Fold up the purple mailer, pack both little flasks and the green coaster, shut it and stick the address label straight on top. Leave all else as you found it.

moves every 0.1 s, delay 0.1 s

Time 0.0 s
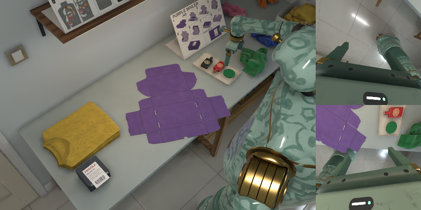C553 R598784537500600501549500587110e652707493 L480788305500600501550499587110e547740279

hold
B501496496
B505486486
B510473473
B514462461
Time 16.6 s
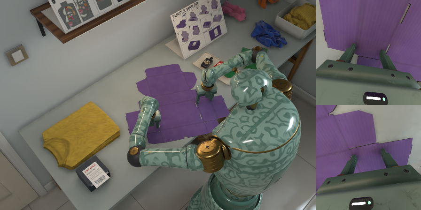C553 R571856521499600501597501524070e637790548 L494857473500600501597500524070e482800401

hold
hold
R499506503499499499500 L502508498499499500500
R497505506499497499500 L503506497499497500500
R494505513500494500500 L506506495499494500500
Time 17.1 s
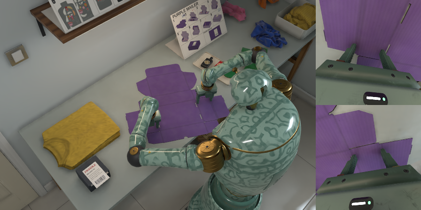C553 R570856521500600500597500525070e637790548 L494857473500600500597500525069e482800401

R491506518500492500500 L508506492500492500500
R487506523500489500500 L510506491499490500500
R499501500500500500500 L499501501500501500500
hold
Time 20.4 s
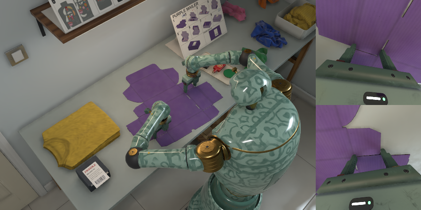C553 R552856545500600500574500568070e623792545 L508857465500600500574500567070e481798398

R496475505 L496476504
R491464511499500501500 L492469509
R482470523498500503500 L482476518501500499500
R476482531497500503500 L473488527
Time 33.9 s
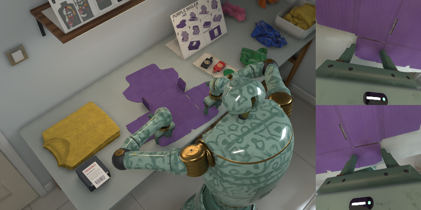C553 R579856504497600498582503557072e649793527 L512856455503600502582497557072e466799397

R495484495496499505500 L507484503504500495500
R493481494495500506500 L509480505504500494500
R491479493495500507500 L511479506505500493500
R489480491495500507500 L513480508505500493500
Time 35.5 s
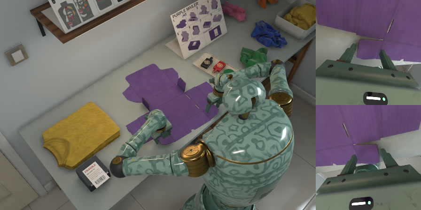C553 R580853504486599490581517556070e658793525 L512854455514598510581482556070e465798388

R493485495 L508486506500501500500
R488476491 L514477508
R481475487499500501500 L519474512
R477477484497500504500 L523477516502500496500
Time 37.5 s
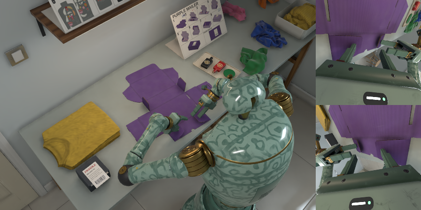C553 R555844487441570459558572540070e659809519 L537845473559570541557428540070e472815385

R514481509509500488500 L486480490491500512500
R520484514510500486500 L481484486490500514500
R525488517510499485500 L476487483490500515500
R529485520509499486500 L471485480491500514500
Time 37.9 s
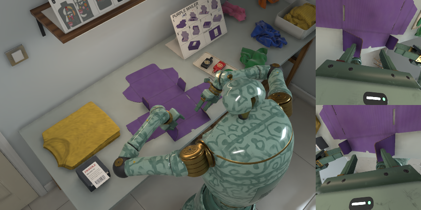C553 R562837492455584470569554548070e657799524 L530838468544584531569446548070e467804390

R531483524508500488500 L466483479491500512500
R526491533508500489500 L460490486492500511500
R520501541507500488500 L455500496492500510500
R514509545507500489500 L453508503492500510500
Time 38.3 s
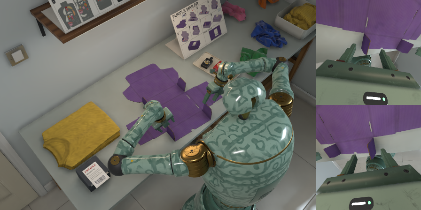C553 R574832504471594481577535553070e661788526 L514833461528594520577465553070e463793388

R511512547507500490500 L453512506493500510500
R510513547507499490500 L453513507493500510500
R509513547507500490500 L453513508493500510500
R509514547507500490500 L452513508493500510500
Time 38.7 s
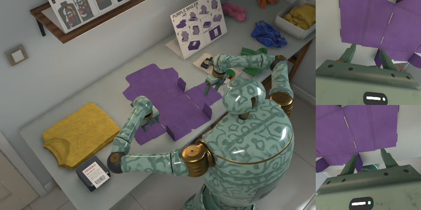C553 R578837524485598490581518556070e659786526 L494838464515598510581482556070e463791389

R509513545507500491500 L455512507494500510500
R506507527505500494500 L473507504496500506500
R503502510 L490502501
hold
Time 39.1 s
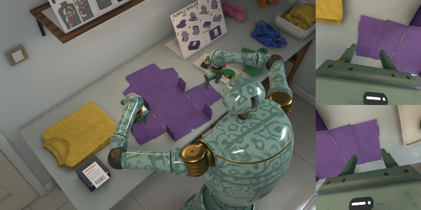C553 R581841539496600497582505557070e655786527 L479842467505600503582494557070e463790393

hold
R499512502500500500530 L501512502500501501530
R497524504 L502524504
R497528504500499500500 L502527504e505519503
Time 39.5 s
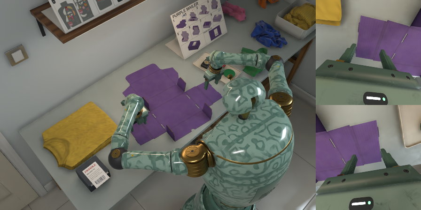C553 R581843539496600497582505557070e654787527 L479844467504600503583495556070e464791394

R498524503 L502524502
R499517500 L501518500
R500511499 L501512500
R500508499 L501508501
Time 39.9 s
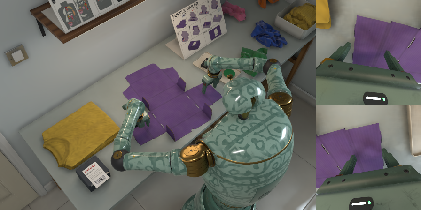C553 R580854541496600497582505557091e652792527 L479855468504600503583495556100e465798395

R499507498 L502507501
R496504496 L505504502
R494502495 L507501504
R494501495 L507501504
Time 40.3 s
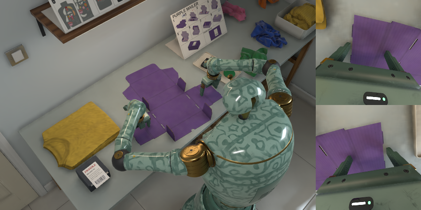C553 R579856540496600498582504557101e652794527 L480857469503600502583496556100e466800396

hold
R498499498 L501498501
R499496499 L501496501
R498493499 L502493501
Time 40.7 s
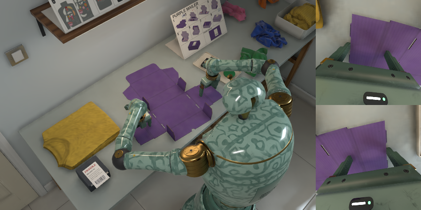C553 R578856539497600498582504557101e650794527 L481857469503600502583496556100e466800397

R498491498 L502491500501500499500
R498488497498500503500 L502488501502500498500
R497484497497500504500 L503484502503500496500
R495480496497500505500 L506480503504501495500
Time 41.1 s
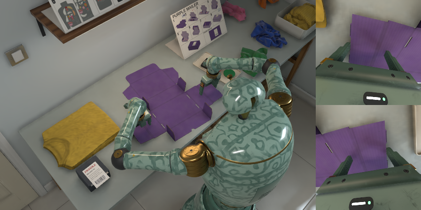C553 R578852539495600496582507557101e651792527 L481853470505600504583494556101e466798397

R493478495496500506500 L509478504504501494500
R490478492496500506500 L511478506504500494500
R487480490496500505500 L514479509504500494500
R484481488496500506500 L516481510504500494500
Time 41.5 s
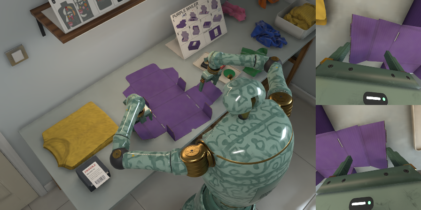C553 R575843537488599492581514556101e653789527 L484844471512599508582486556101e465795395

R484483488495500506500 L517483511504500494500
R487489490496499505500 L514489509503501495500
R494496495 L507496504
R508502505499500501500 L491500494501500499500
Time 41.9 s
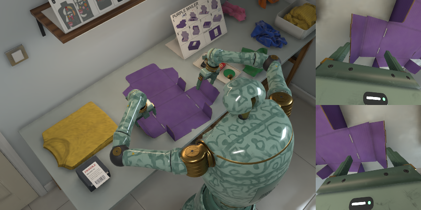C553 R570837534483598488580521556101e651787528 L489838475518598512581479554100e464793398

R520507514500500500500 L479505485500500500500
R521514514501500499500 L479514485499500501500
R516521510501500499500 L485522489499500502500
R512525507501500498500 L488525492499500502500
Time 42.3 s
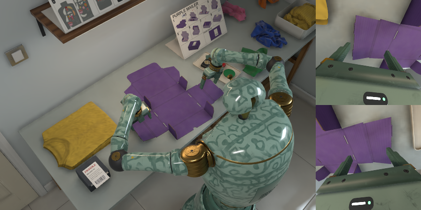C553 R577842539484598489580520556100e656788527 L482843470517598511581480555100e464794393

R510524506502500498500 L490524492498500502500
R507514504 L494514495
L498504498500500501500
hold
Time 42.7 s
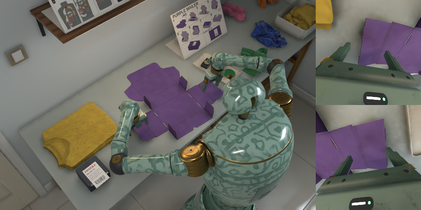C553 R581850541486599490581517556100e658792526 L479851468515598509582483555100e464797390

hold
R495507495 L514505508500499500500
R492512490500501500500 L526509515
R493502492 L522500513
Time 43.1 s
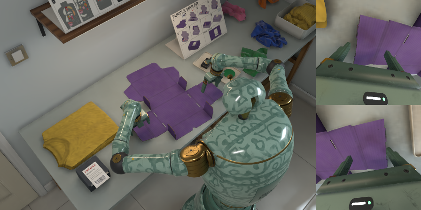C553 R579852540486599490581517556100e657792526 L483853470515598510581483556100e465798392

R492486493 L514486509
R484477488 L517479510
R478476483498499502500 L521479513502500497500
R474478482496499505500 L523480516504500495500
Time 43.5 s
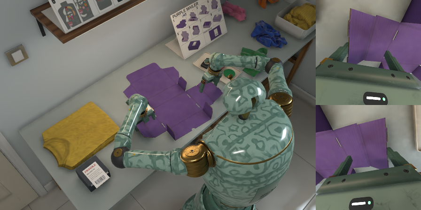C553 R577847538487599492582515556101e654791527 L487847473513599509581485556101e465796398

R474480481494500508500 L525481516505500492500
R476484482492500512500 L525484516508500488500
R478488484490500514500 L523489515510500486500
R479495485491500512500 L522496514508500488500
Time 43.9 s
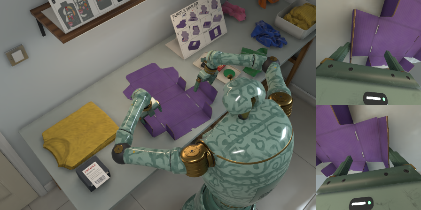C553 R566838530475595483579530554101e650789528 L498839481525595517578470554100e466795402

R479502485494500509500 L521502514506500492500
R480510485497500505500 L519509513504500496500
R483515487 L517514512502500498500e509516510
R486518490 L514518510
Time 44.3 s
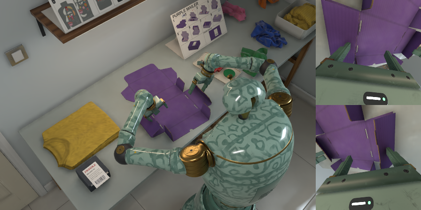C553 R558839525466591477575542552100e648794527 L506840486534591524575459552100e468800404

R490519493 L511519507
R495517495 L507517504
R497514497 L504513502
R499508498 L502507500
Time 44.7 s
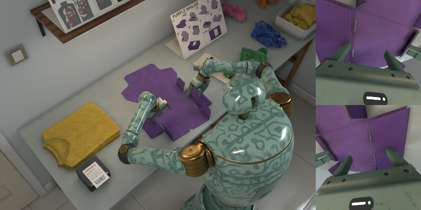C553 R553847521465591476575542551100e644798526 L511848489535591524575458552100e471805407

R501501500 L501501500
R504490502 L498490498
R508480505 L493479495500500500500
R514475509502500498500 L487474490498500502500
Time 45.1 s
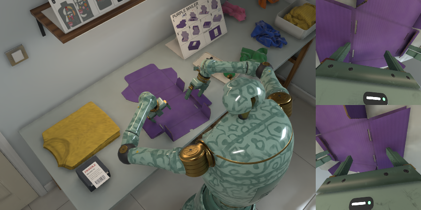C553 R553847521465591476575542551100e644798526 L511848489535591524575458552100e471806407

R519476513503500495500 L481476486497500505500
R525482517504500494500 L475483482496500506500
R528488519504500493500 L472489481495500506500
R518495512503500495500 L482495487496500504500
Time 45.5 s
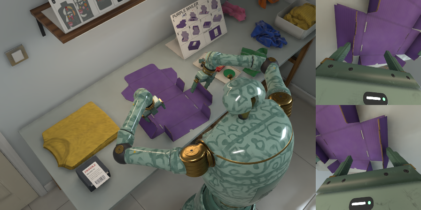C553 R563837528472594481577534553100e649791528 L501838482528594520577466554100e467798403

R507498505
hold
L500499500
R500500499
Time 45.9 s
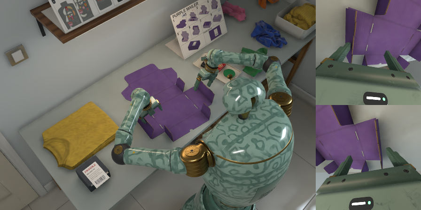C553 R566836530475595483579531554100e651789528 L498837480526595517578469554100e466795401

hold
R500501499 L499501499500500501500
R496512497504499495500 L492512496497501505500
R491526494507499490500 L484525492493501510500
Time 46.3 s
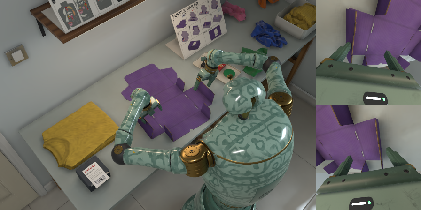C553 R566837530476596483579530554100e651789528 L497838480524596517579471554100e466795401

R490534494508500488500 L487534495492501511500
R494536495507500490500e476515498 L497537499493500510500
R498527497505500494500 L503528501496500507500
R499515499 L503516501
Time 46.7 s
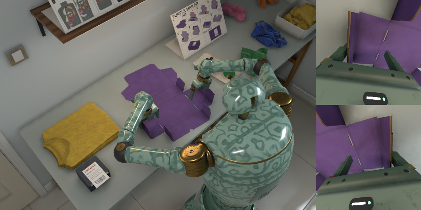C553 R562852528491599493582511557100e640793528 L493853478510599506582489556100e468798405

R499508499 L502509500
R499507498 L502506500
R497505497 L504504502
R494502495 L506502504
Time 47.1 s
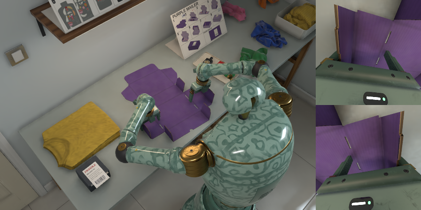C553 R562855527492600495582510557100e638796527 L494856479508599506582490556100e469801406

L506502504
R496501497
R496498497 L504499502
R496496497498499502500 L504496502
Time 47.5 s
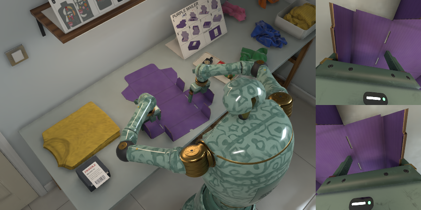C553 R561856527493600496582508556101e637796527 L495857479507600505582492556101e469801408

R497492496 L504492502
R497488496 L505488502
R496484496498500503500 L506485503502500497500
R495482496497500505500 L507482503503500495500
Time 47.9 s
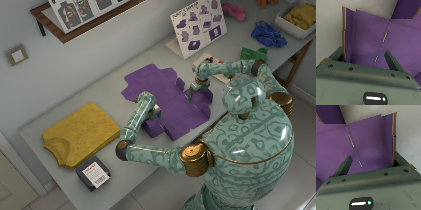C553 R561852527492600495582509557101e637794527 L495853480507600505582491556101e469799408

R493479494496500505500 L508479504504500495500
R491477492496500505500 L510476506504500495500
R488476491496499505500 L513476508504500494500
R486477489496500505500 L516477510503501494500
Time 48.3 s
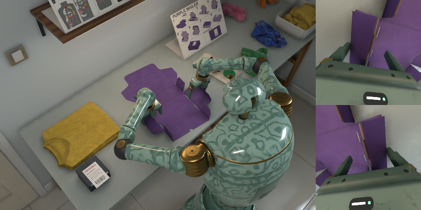C553 R558844525487599491581516556101e638791528 L497845481513599509582484556101e468796407

R483479487497500505500 L519479512503501495500
R481482486497500505500 L521482513504500495500e504500511
R479484485496500505500 L522485514504500494500
R479487485496500505500 L522489514503500495500
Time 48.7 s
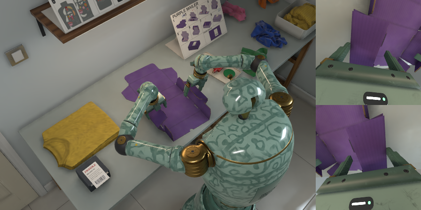C553 R551835520481597487580523555100e634787529 L504836486519597513581477555100e468793411

R487493490 L516494509502500497500
R497498497 L506498502
R509501506 L492501493
R521504514 L479504486
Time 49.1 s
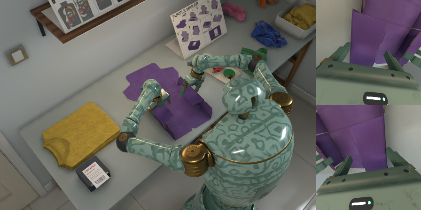C553 R547833517478596484579527555100e631787528 L509834489522596515580473554100e470793415

R527507518501500499500 L474506482500500501500
R526505517502500497500 L474505482498500503500
R517486511504500495500 L483486488496500505500
R506464503505499493500 L495464496495501507500
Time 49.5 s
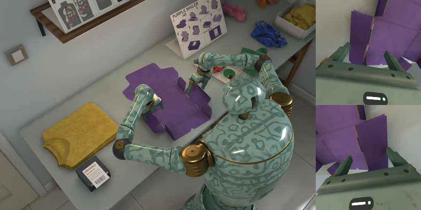C553 R558835524481597486580524555100e640788529 L498836482519597513580477555100e467793406

R500463490506490493500 L504463507496510508500
R497475479506480494500 L507474517497520508500
R496489472505474496500 L508488523498526506500
R495496470505471497500e480500498 L509497525499529505500e517502533
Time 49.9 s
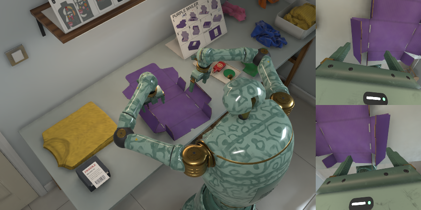C553 R557822519491599493569512572100e635777530 L499823486510599506592488538100e468783415

R496500468504470497500 L510501524499530505500e519506532
R496501468503470498500 L510501525500530505500e520506530
R496503469503470498500 L510502525500529505500e521506528
R495504469503470498500 L510505524500530504500
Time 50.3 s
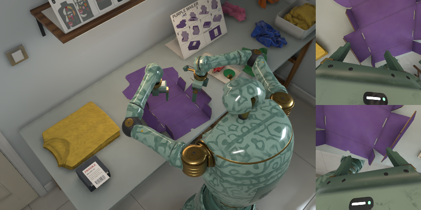C553 R555822505497600496530504595100e626777529 L503823497505600501600495494100e476784429

R495508469503470499500 L510510523501530503500
R496513470502470499500 L511514522501530503500
R496518471501470500500 L512518521501530503500
R496523472500470500500e483529491 L513523521501530502500
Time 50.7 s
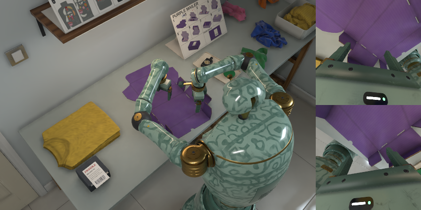C553 R553826494500600500490500600100e617781526 L507827506501600499589498455100e486788439

R495525472500470500500e484533489 L514526520501530500500
R495524473500472500500e486530488 L513525518501529500500
R497516482500482501500 L508517511501519501500
hold
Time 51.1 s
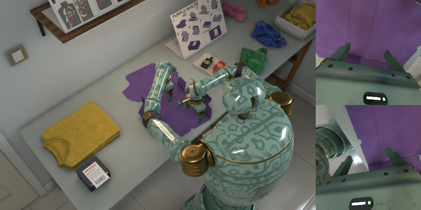C553 R551837481501600500445500583100e610793522 L513838516501600499558499418100e497797446

R501500499499499500500
hold
L501500500500500500500
hold
